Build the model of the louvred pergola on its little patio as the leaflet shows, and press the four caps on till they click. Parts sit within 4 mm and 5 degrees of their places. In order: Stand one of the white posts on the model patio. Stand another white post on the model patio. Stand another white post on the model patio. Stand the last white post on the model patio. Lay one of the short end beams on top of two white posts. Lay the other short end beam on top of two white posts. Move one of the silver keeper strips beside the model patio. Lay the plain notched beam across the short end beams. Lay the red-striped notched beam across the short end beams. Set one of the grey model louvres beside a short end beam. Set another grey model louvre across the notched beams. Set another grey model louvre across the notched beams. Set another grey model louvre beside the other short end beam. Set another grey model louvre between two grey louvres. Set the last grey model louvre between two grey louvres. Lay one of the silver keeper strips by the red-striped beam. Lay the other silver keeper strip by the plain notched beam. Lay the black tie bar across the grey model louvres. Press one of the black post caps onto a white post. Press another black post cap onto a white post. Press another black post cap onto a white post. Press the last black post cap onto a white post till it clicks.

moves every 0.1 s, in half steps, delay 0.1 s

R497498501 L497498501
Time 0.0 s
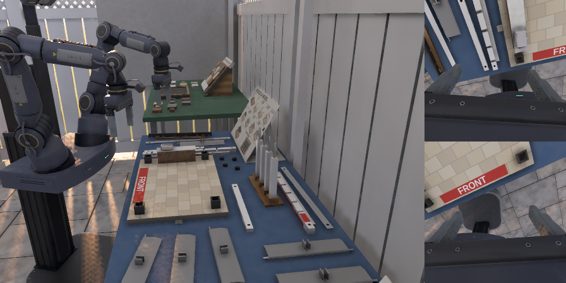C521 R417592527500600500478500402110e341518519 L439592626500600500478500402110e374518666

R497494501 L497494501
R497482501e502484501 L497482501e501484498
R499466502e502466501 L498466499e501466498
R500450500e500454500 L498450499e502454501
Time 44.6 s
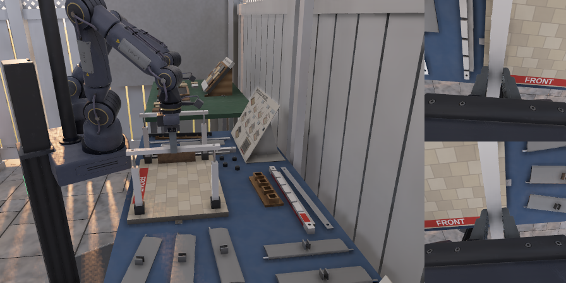C521 R464601502500600500511500401021e404494516 L453601607500600500512500401021e390507638

R497528501 L497530501
R497536501 L497538501
R497534501 L497536501
R497534501 L496534500
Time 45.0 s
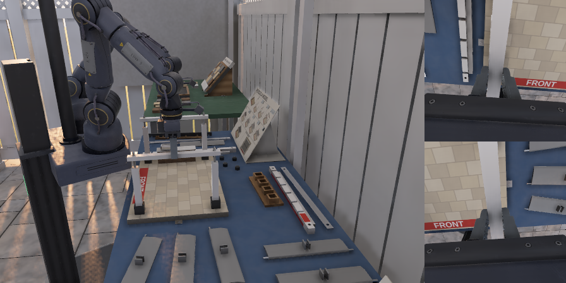C521 R464607502500600500512500401021e409494516 L453607607499600500512500401021e392508638

R497530501500500500514 L496530500500500500514
R497520501 L497520501
L497510501
hold
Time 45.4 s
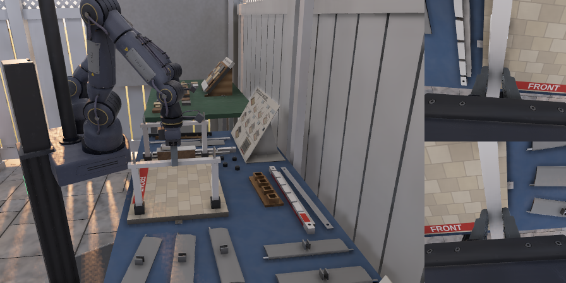C521 R464613502500600500511500401030e415495516 L453613607500600500512500401022e395510637

hold
hold
hold
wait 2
R497474501 L497478501
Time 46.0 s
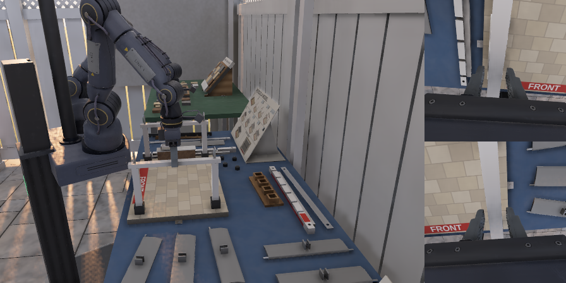C521 R464613502500600500512500401035e415495516 L452613607499600500512500401035e395510637

R503450499500504500500 L497456501498500499516e484488511
R528438496500516500500 L497448501
R559442491500532500500 L497458501
R593446485500550500500 L498476499
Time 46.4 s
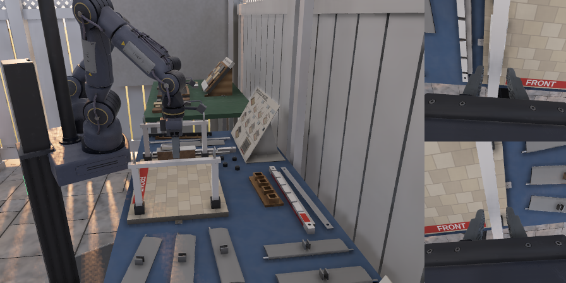C521 R468603502500600500504500400035e410494516 L452605607500600499512499401045e392508639

R613450481500560500500
R624462483500562500500 L497498501
R621484484498560499500
R613530490499560497500
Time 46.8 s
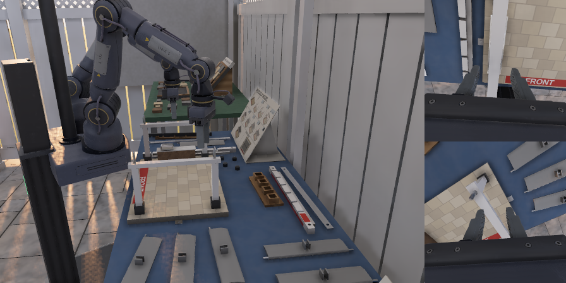C521 R492595498499600500463500407035e424497517 L453603607500600499512499401051e391507639

R595574496499560497500
R574608497501558498500
R558624497499558497500
R541628497498554499500
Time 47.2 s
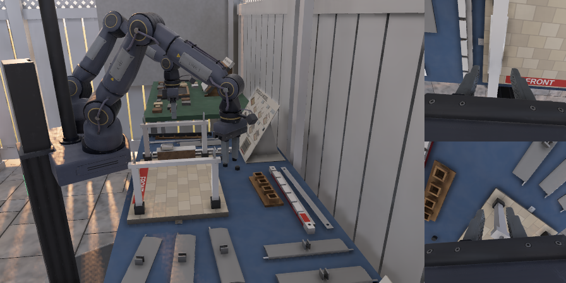C521 R511611497499600501428500430035e446508520 L453603607500600499512499401051e391507639

R531618500498550499500
R522598499499540497500
R514568497499528497500
R505534499499514497500
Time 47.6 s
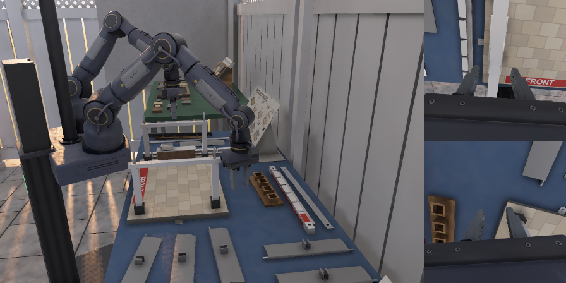C521 R518634496499600500410500457035e462523521 L453603607500600499512499401051e391507639

hold
hold
R497496501500500500500
hold
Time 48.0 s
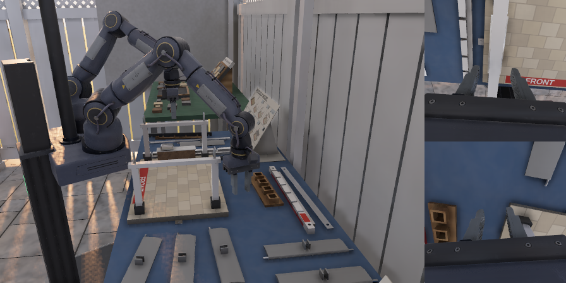C521 R518637496500600500408500460035e465526521 L452603607500600499512499401051e391507639

hold
B500499501
B502493510
B506482527
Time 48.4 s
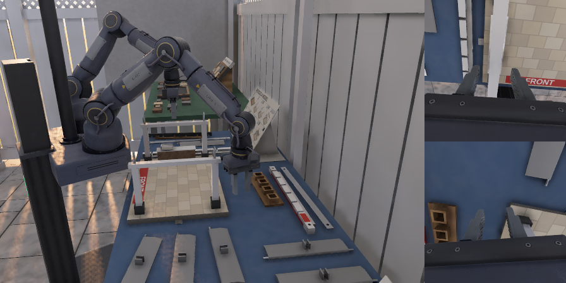C521 R518637497500600500408500460035e465526521 L452603607500600499512499401051e391507639

R500500500 B512470546
B515461557
B517457564
B515460560
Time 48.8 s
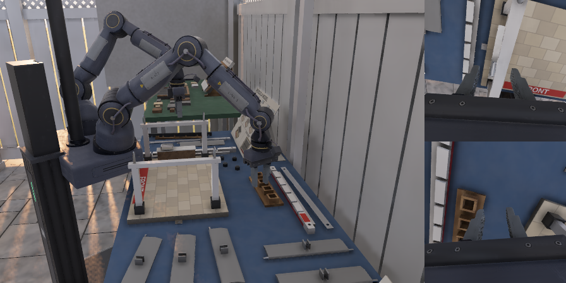C521 R539637511500600500414500448035e480526527 L459603612500600499525499403051e393507636

B513467550
B509476536
B504489517
hold
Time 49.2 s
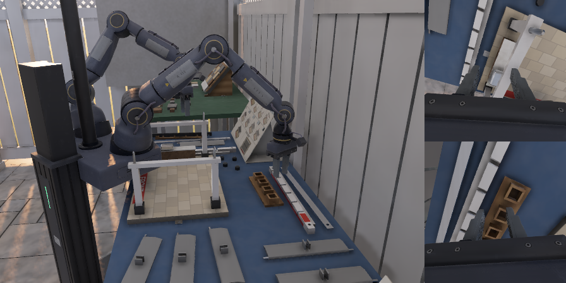C521 R557637528499600500422499438035e497526537 L464604617500600499537499407051e396507632

hold
hold
hold
hold
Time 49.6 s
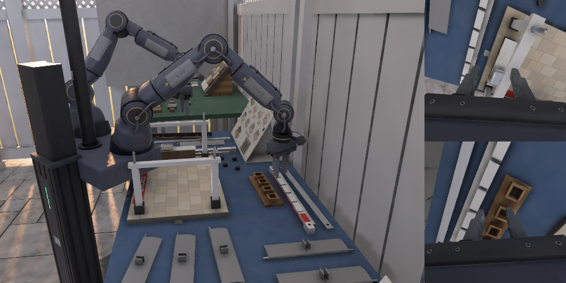C521 R556637528500600500422500438035e498526538 L464603617500600499538499407051e396507632

hold
hold
R526510506500520500500 L497504524500506500500
R559524514500542500500 L498510546500514500500
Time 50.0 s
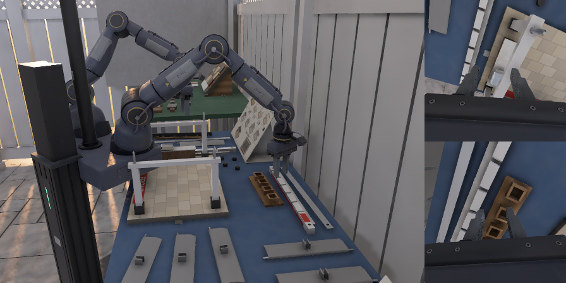C521 R556637528500600500421500438035e498526538 L464603617500600499537499407051e396507632

R587540522500560500500 L500522551500516500500
R595544524498568499500 L501536538501516498500
R578544521499556497500 L500564528501516498500
R550538514501534498500 L499590525500516500500
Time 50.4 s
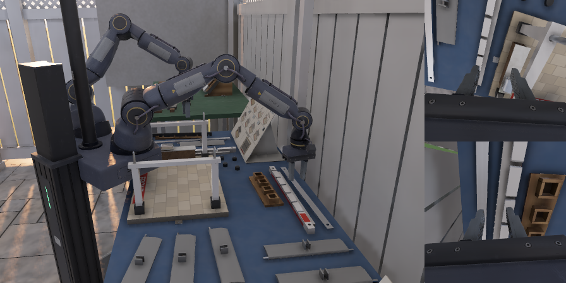C521 R574645532499600499403499476035e507543543 L465609626500600499527499404051e397510636

R523522504501516498500 L498610527500516500500
L501616526501516498500
L500614523501514498500
L500598519501510498500
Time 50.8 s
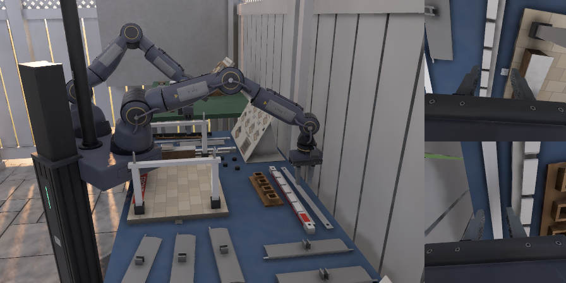C521 R579649533500600500401500486035e511553543 L465632632500600500515500401051e406520641

L500578512500506500500
L499556506
L499528502
L497508501
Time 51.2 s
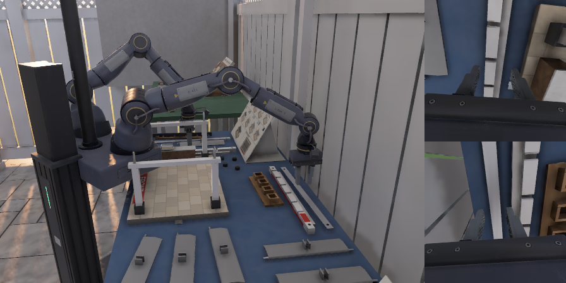C521 R579649533500600500401500486035e510553543 L466647634499600499512500401051e413530643

hold
hold
hold
R499522502
R499546502
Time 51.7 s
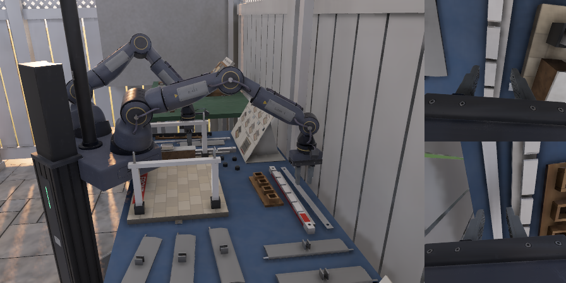C521 R579649533500600500401500486035e510553543 L466648634500600500512500401051e414531643

R497556501
R498544499500502500465
R498526499
hold
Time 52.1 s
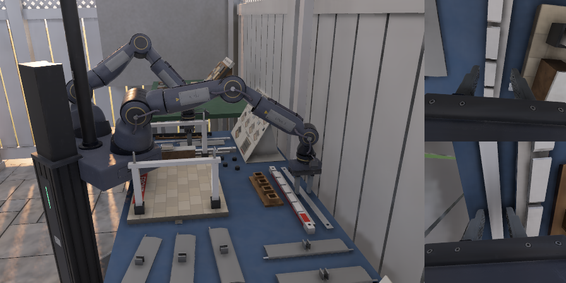C521 R579660533499600500401499487035e512561543 L466648634500600500512500401051e414531643

hold
hold
hold
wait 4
R495496501
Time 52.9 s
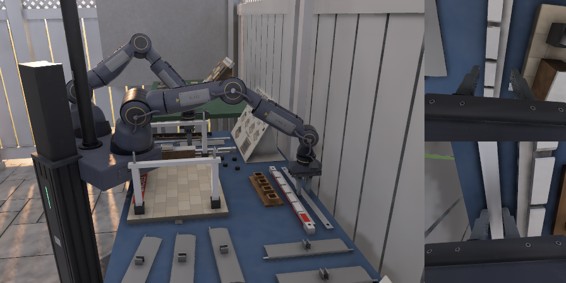C521 R580661533500600500401500487022e512562543 L466648634500600500512500401051e414531643

hold
hold
hold
R498472499
R496448500
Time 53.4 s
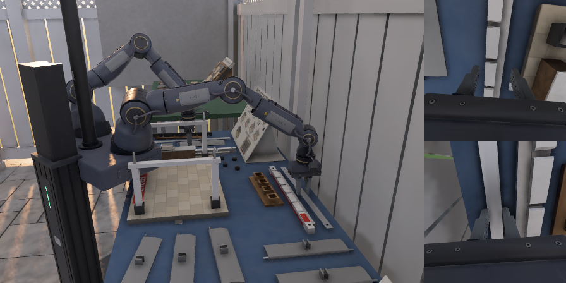C521 R579661533500600500401500487022e512562543 L466648634500600500512500401051e414531643

R488436500
R470444499
R435456492
R399470486
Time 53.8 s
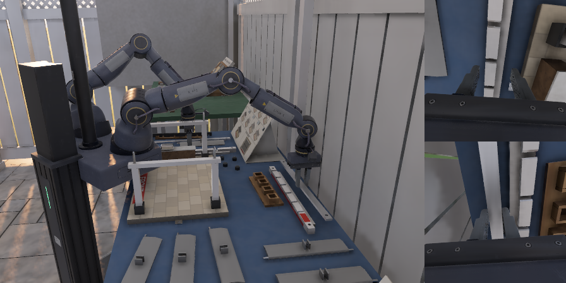C521 R577651533500600500401500487022e510552544 L466648634500600500512500401051e414531643

R369482482
R360490482500502500500
R354502483
R354512483
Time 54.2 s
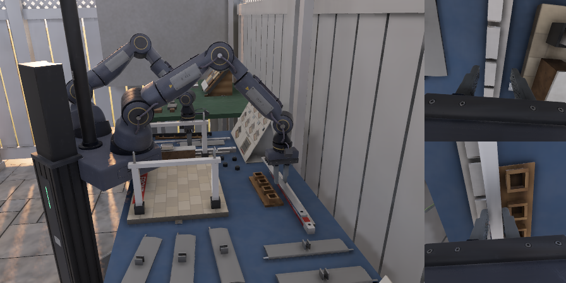C521 R554647530501600500401501487022e501530543 L466648634500600500512500401051e414531643

R359522483501502503500
R369526485
R402528488
R431528491
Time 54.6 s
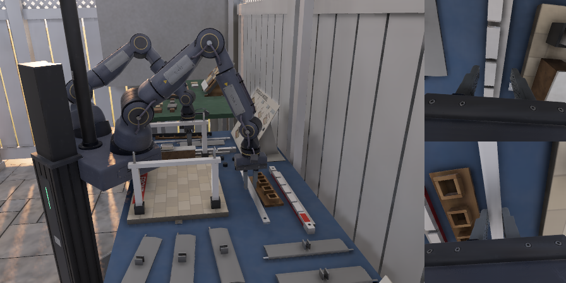C521 R526651527500600500401500488022e494521539 L466648634500600500512500401051e414531643

R465518496
R485508498
hold
hold
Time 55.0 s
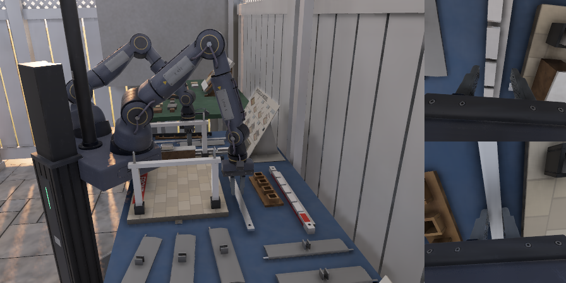C521 R517655526500600500401500488022e495522536 L466648634500600500512500401051e414531643

hold
hold
hold
R498498499
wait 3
R497506501 L498528499501502498500
R497516501499502497500 L498556499
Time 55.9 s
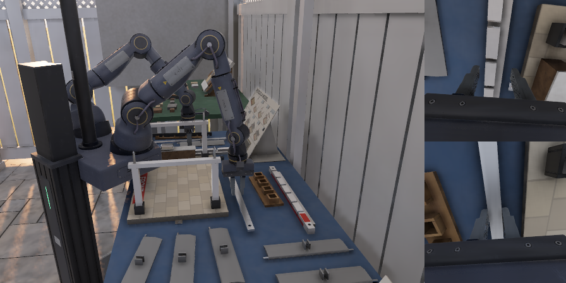C521 R517656526500600500401500488022e495522536 L466648634500600500512500401051e414531643

R498522499 L497564501
R497522501498500499513 L499548502500500500460
R498512499500500500500 L497526501501500498460
R497504501 L497510501501500498460
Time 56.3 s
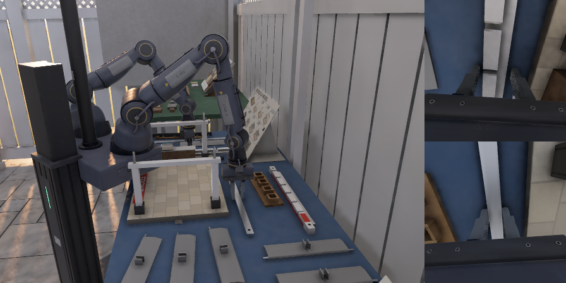C521 R517660526500600499401500489022e498525535 L466659634500600500511500401051e418538643

hold
L498500499500500500462
hold
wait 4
R498478499 L498478499
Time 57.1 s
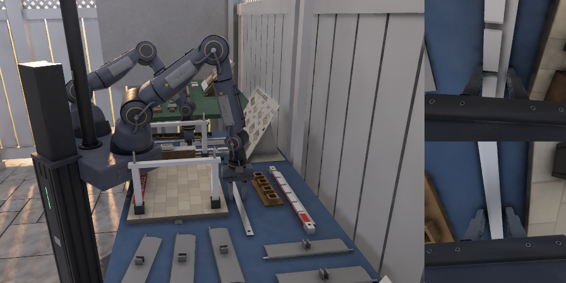C521 R517661526500600500401500489035e498526535 L466660634501600500511500401038e419539643

R504458500500500500517 L497456501
R530450501 L497438501
R559456503 L497434501
R592464506 L498438499e474468508
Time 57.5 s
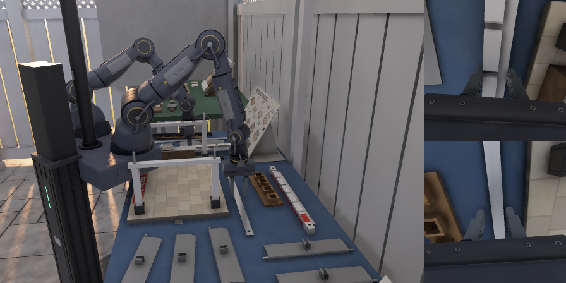C521 R519654527500600500401500489035e495522537 L466653634500600500511500401038e416534643

R613470507 L498448499e477476507
R625474509 L497468501e486486503
R625480509
R614484508
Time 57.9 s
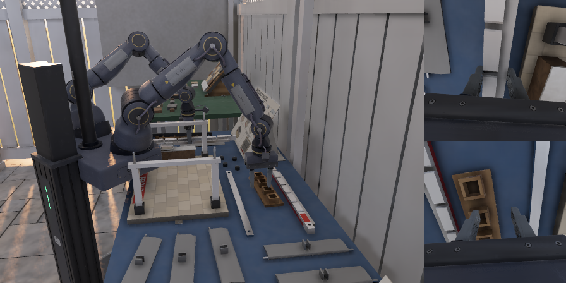C521 R542648528500600500401500489052e498526542 L466644634500600500511500401038e411528644

R602490505
R581500504
R554508504501498498500
R525506501
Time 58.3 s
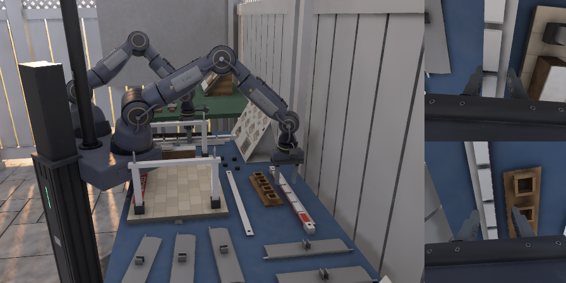C521 R563647529500600500401500489052e505537544 L466643634500600500511500401038e411528644

hold
hold
R497498501
R498502499
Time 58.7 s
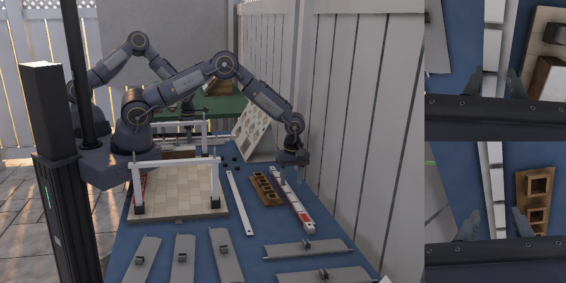C521 R566648529500600500401500489052e506540543 L466643634500600500511500401038e411528644

R498520499
R498538499
R497544501
R497538501
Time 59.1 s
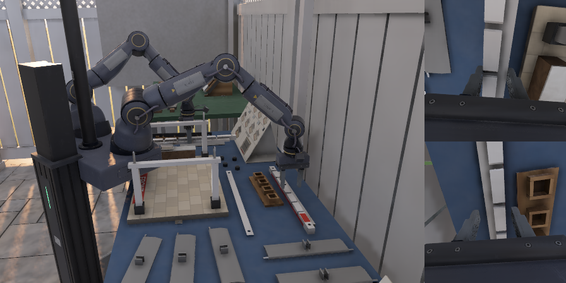C521 R567652529500600500401500489052e507543543 L466643634500600500511500401038e411528644

R497532501
R498526499500500500460
R498514499500502500460
R497506498500502500460
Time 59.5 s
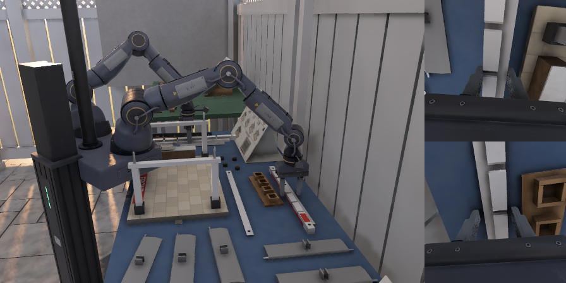C521 R567659529500600500401500489052e509548543 L466643634500600500511500401038e411528644

hold
R498498499498500499460
R497498501500500500490
R497498501500500500490
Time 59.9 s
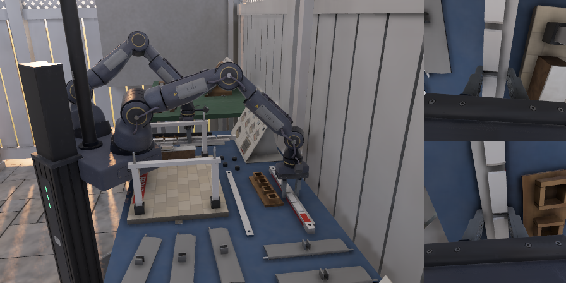C521 R567660529500600500401500489038e509549543 L466643634500600500511500401038e411528644

R497498501500500500490
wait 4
R498474499 L497470512500504500500
R497452501 L496440526500510500500
R493436503 L494410541498516499500
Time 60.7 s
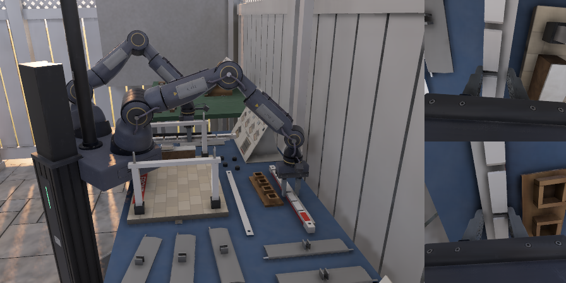C521 R567658529500600500401500489038e509548543 L466640636500600500509500400038e410528644

R482434510 L492394549498518499500
R463424527501498498500 L495380555501520498500
R439416543500496500500 L494378557501520498500
R422410556500496500500 L492380556500522500500
